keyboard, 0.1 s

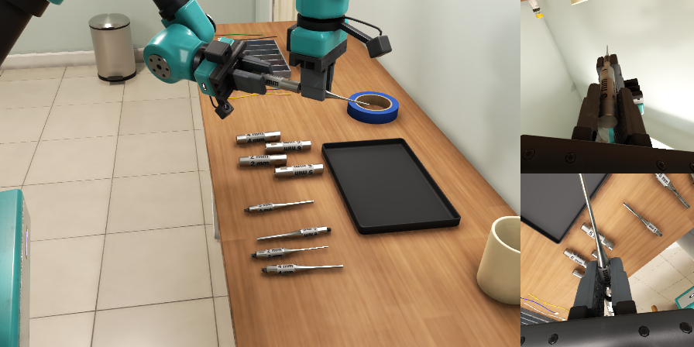R 91 349 750, 1 100 1, -51 1 -86, 11. L 5 354 801, 86 1 -51, 46 -42 78, 18. Camera 545, 0 56 83, 100 -1 0

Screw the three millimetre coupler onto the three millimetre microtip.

R> x11 L> i10 l6 x8
